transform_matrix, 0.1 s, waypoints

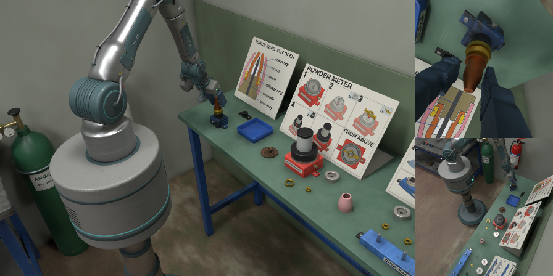R 605 189 113, 45 14 -88, -28 96 0, 36. Camera -317 -992 1006, 48 65 -59, 76 -64 -11
matrix: -0.847 -0.283 0.449 0.605 -0.249 0.959 0.136 0.189 -0.469 0.003 -0.883 0.113; gripper: 0.036

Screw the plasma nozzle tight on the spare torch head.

matrix: -0.946 -0.304 0.111 0.602 -0.302 0.953 0.040 0.186 -0.118 0.005 -0.993 0.110
